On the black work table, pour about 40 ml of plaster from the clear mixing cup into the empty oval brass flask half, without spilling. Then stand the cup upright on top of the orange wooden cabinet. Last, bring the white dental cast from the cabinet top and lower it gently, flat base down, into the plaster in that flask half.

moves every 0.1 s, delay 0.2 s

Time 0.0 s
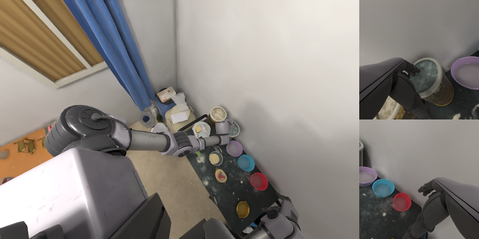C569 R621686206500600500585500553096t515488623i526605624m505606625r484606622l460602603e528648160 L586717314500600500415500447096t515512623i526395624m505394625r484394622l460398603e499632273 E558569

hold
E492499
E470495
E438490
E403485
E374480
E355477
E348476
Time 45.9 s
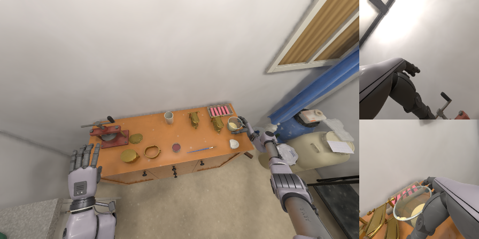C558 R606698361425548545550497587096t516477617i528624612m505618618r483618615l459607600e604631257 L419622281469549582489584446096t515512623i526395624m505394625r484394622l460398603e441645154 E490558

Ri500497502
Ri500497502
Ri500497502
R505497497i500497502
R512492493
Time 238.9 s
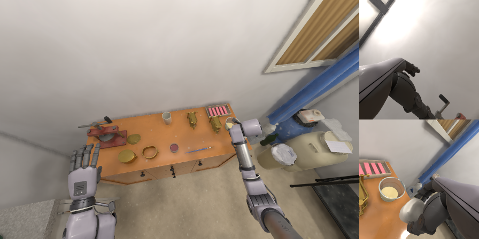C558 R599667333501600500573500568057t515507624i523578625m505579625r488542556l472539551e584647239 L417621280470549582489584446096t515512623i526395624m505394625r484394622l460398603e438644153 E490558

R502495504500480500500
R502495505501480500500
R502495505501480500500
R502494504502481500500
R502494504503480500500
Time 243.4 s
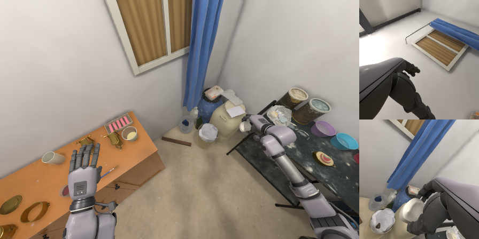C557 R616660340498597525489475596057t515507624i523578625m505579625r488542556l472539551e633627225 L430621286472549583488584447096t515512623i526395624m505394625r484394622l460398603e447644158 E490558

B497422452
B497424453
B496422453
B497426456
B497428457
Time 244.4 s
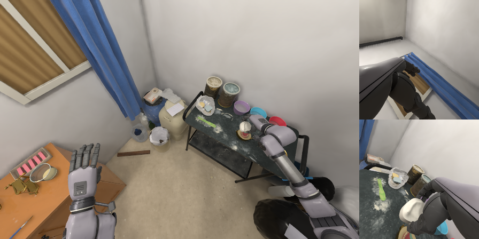C558 R614662340498597525489475596057t515507624i523578625m505579625r488542556l472539551e631629224 L428624287472549583487584447096t515512623i526395624m505394625r484394622l460398603e445647159 E490558

B498443466
B498448469
B499452471
B499457474
Rt500515499m500492498r500501500l500501500 B499461476
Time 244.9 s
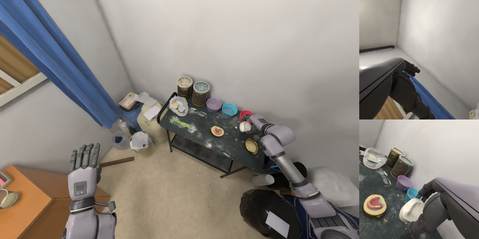C558 R609660337498597525489475596057t515507624i523578625m505579625r488542556l472539551e626627221 L423622284473549583487584447096t515512623i526395624m505394625r484394622l460398603e439644156 E490558

B499465479
B500470482
B500475485
B500480488
B500485491
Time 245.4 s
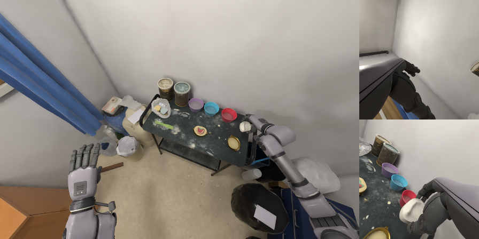C558 R608659338497597525487475596057t514507624i523578625m505579625r488543556l472540551e627625223 L422620282471549582489584447096t515512623i526395624m505394625r484394622l460398603e442643154 E490558

B500490494
hold
Rt502516499
hold
hold
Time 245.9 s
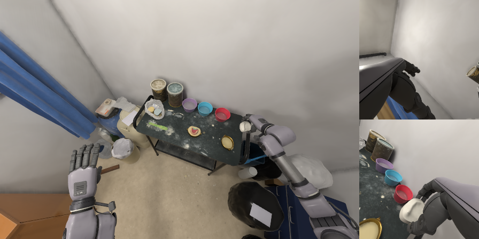C558 R604661341497597525484475596057t514507624i523578625m505579625r488543556l472540551e626627227 L420622279468549581490584446096t515512623i526395624m505394625r484394622l460398603e444645152 E490558

hold
R500507498500501500500
R499517496
R498529493500503501500
R498537492500504501500
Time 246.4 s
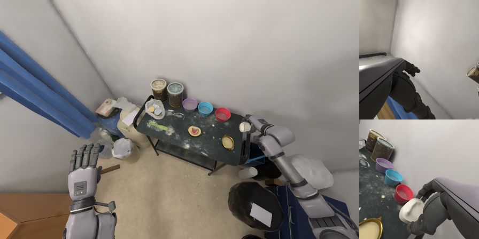C558 R604664341497597525485475596057t515507624i523578625m505579625r488543556l472540551e625629225 L421622279468549582490584446096t515512623i526395624m505394625r484394622l460398603e444645152 E490558

R498540492500504501500
R499537492500503500500
R499530494500503500500
R499520496
R499510498
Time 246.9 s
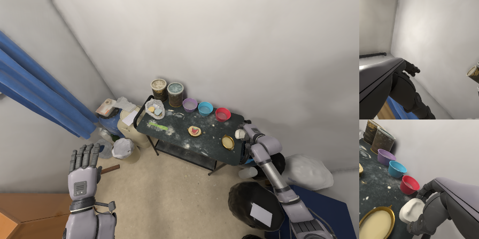C558 R603682337497597525491475597057t515507624i523578625m505579625r488543556l472540551e615639220 L421622279468549581490584446096t515512623i526395624m505394625r484394622l460398603e444645152 E490558

hold
hold
hold
R494501499500499500500
R487504498500498500500
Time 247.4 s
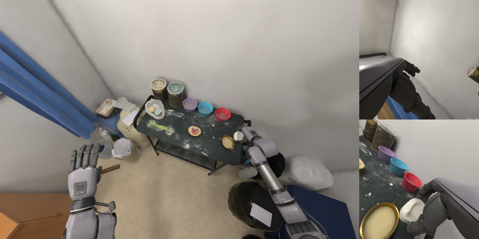C558 R603685336497597525492475597057t515507624i523578625m505579625r488543556l472540551e613640220 L421622279468549581490584446096t515512623i526395624m505394625r484394622l460398603e444645152 E490558

R477508496500497500500
R473513495500496499500
R473518495500496499500
R479522496500496499500
R489519498
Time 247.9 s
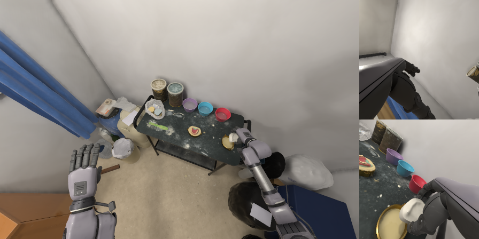C558 R592690334497597525486475596057t515507624i523578625m505579625r488543556l472540551e603646218 L421622279468549581490584446096t515512623i526395624m505394625r484394622l460398603e444645152 E490558

R497515499
R500508500
hold
hold
hold
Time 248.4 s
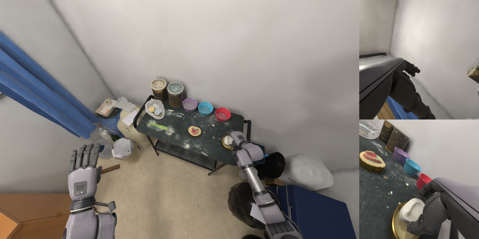C558 R589697333497597525484475596057t515507624i523578625m505579625r488543556l472540551e598649218 L421622279468549581490584446096t515512623i526395624m505394625r484394622l460398603e444645152 E490558

hold
R500502500
R500505500t500516499i500493499
R500506500
R500506500
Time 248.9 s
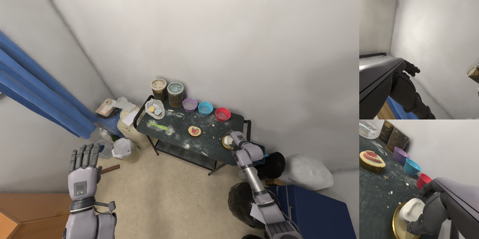C558 R589698333497597525484475596057t515507624i523578625m505579625r488543556l472540551e598649218 L421622279468549581490584446096t515512623i526395624m505394625r484394622l460398603e444645152 E490558

R500505500
R500506500
R500505500
R501506500
R501506500
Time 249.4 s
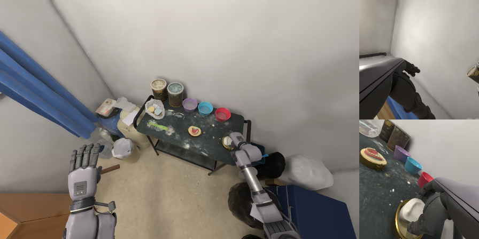C558 R589701333497597525484475596057t515507624i523578625m505579625r488543556l472540551e597649218 L421622279468549581490584446096t515512623i526395624m505394625r484394622l460398603e444645152 E490558

R500506500
R500505501
R500505500
R500505500
R500506500
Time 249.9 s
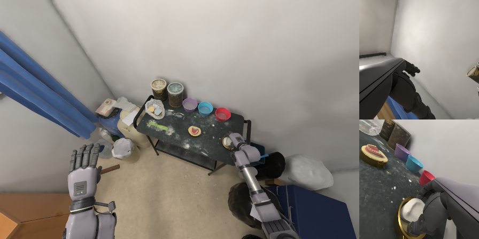C558 R590704333497597525484475596057t515507624i523578625m505579625r488543556l472540551e595650219 L421622279468549581490584446096t515512623i526395624m505394625r484394622l460398603e444645152 E490558

R500506500501500501500i499491499
R500499500500500500500
hold
R500499500500500500500
hold
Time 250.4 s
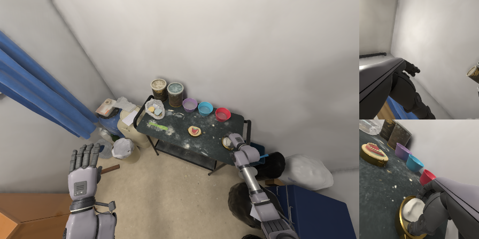C558 R589705333497597524484475596057t514507624i523578625m505579625r488543556l472540551e595650219 L421622279468549581490584446096t515512623i526395624m505394625r484394622l460398603e444645152 E490558

hold
hold
hold
hold
hold
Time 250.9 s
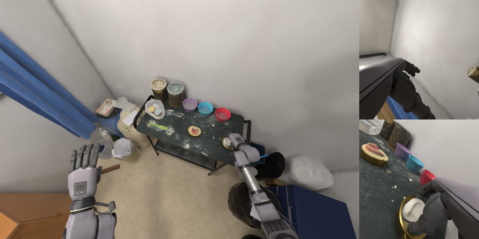C558 R590705333496597525484475596057t514507624i523578625m505579625r488543556l472540551e595650219 L421622279468549581490584446096t515512623i526395624m505394625r484394622l460398603e444645152 E490558

hold
Ri499492499
Rt501511500i500498500m500497500r500499503l500499503
Rt501504500i500505500m500504500r500498507l501497506
Rt501501500i501508500m500507500r500499507l500499505
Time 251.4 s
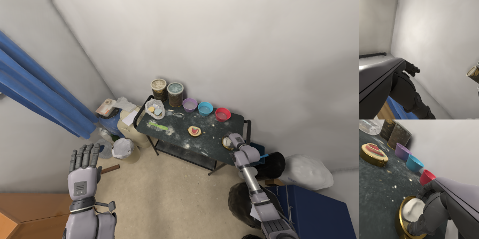C558 R590705333496597525484475596057t514507624i523578625m505579625r488543556l472540552e595650219 L421622279468549581490584446096t515512623i526395624m505394625r484394622l460398603e444645152 E490558

Ri501507500m500506500r500499506l500499505
Ri500505500m500504500r500499505l500500504
Ri500502500m500501500r500499503l500499503
hold
Ri500499500
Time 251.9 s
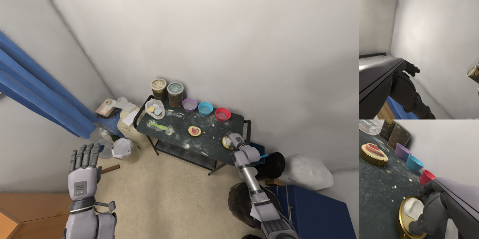C558 R590705333496597525484475596064t515508624i524587625m505587625r489540566l473538559e595650219 L421622279468549582490584446096t515512623i526395624m505394625r484394622l460398603e444645152 E490558

hold
hold
hold
hold
hold
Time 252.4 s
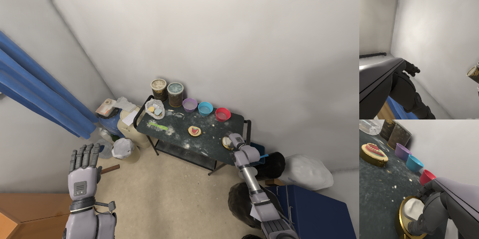C558 R590705333496597525484475596064t515508624i524586625m505586625r489540566l473538560e595650219 L421622279468549581490584446096t515512623i526395624m505394625r484394622l460398603e444645152 E490558

R499498500
R499494500
R500490500
R501487500
R501487499
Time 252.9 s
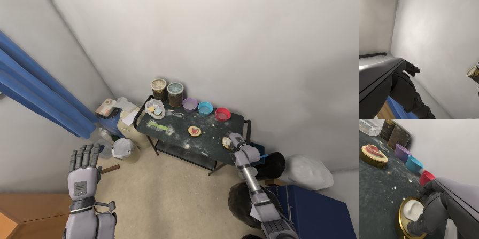C558 R589703333496597525484475596064t515508624i524586625m505586625r489540566l473538560e596650218 L421622279468549581490584446096t515512623i526395624m505394625r484394622l460398603e444645152 E490558

R500487500
R500489500
R500494500
hold
hold
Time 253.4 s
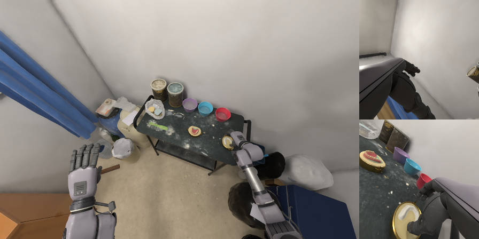C558 R589697333496597525484475596064t515508624i524586625m505586625r489540566l473538560e599649218 L421622279468549582490584446096t515512623i526395624m505394625r484394622l460398603e444645152 E490558

hold
hold
hold
R500491500t500499500i500501500m500501500
R501480501t500495500i500505500m500504500
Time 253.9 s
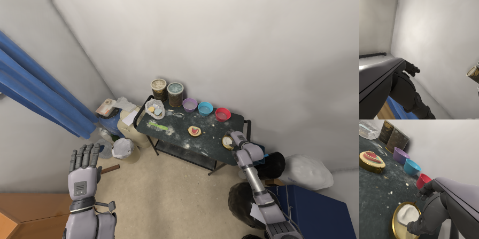C558 R589697333496597525484475596064t515508624i524586625m505586625r489540566l473538560e599649218 L421622279468549581490584446096t515512623i526395624m505394625r484394622l460398603e444645152 E490558

R508469504t500492500i501508500m500508500
R516462506t500489500i501510500m500510500
R523461509t500489500i501511500m500511500
R526465510
R521475509
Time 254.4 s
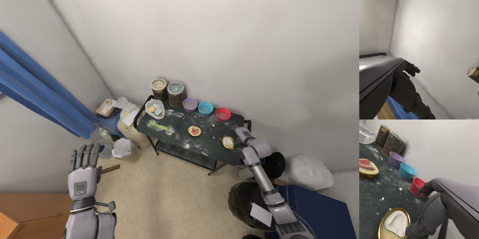C558 R595682336496597525484475596086t515496624i525597626m505597625r489540566l473538560e610642220 L421622279468549582490584446096t515512623i526395624m505394625r484394622l460398603e444645152 E490558

R515482506
R507492502
hold
R500500500
hold
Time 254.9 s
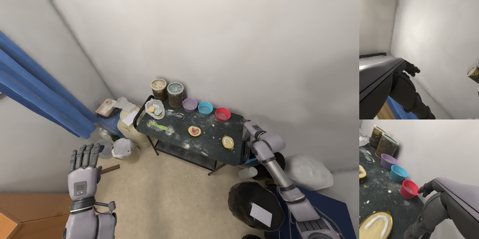C558 R602674338496597525484475596094t515492624i525601626m505601625r489540566l473538560e619635222 L421622279468549582490584446096t515512623i526395624m505394625r484394622l460398603e444645152 E490558

hold
hold
hold
hold
hold
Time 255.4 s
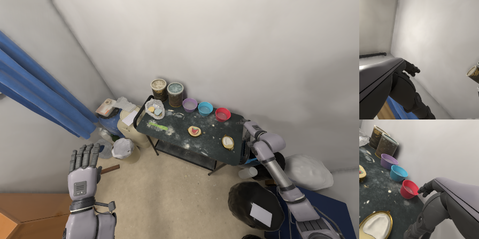C558 R602674338496597525484475596094t515492624i525601626m505601625r489540566l473538560e619635223 L421622279468549581490584446096t515512623i526395624m505394625r484394622l460398603e444645152 E490558

hold
hold
hold
hold
hold
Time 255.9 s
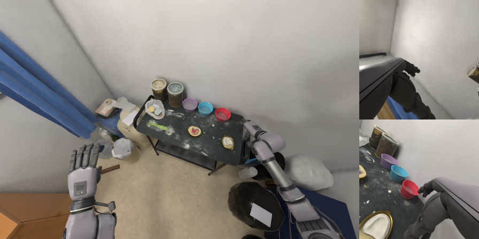C558 R602674338496597525484475596094t515492624i525601626m505601625r489540566l473538560e619635223 L421622279468549581490584446096t515512623i526395624m505394625r484394622l460398603e444645152 E490558

hold
hold
hold
hold
hold
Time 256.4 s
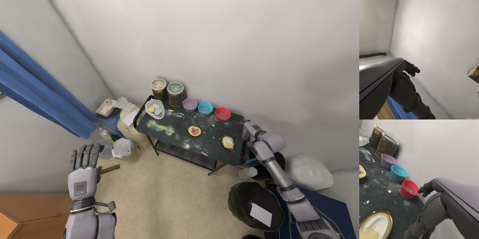C558 R602674338496597525484475596094t515492624i525601626m505601625r489540566l473538560e619635223 L421622279468549581490584446096t515512623i526395624m505394625r484394622l460398603e444645152 E490558

hold
hold
hold
hold
hold
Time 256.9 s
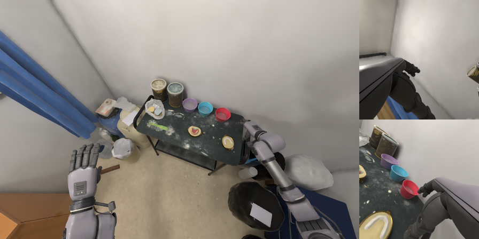C558 R602674338496597525484475596094t515492624i525601626m505601625r489540566l473538560e619635223 L421622279468549581490584446096t515512623i526395624m505394625r484394622l460398603e444645152 E490558

hold
hold
hold
hold
hold
